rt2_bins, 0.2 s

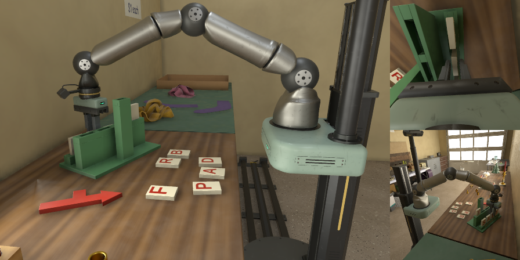R 703 110 83, 0 0 -100, 90 -43 0, 21. Base. Camera 275 971 374, 10 -95 -30, -99 -11 0

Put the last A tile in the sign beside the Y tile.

0 128 128 139 128 128 128 207 128 128 128
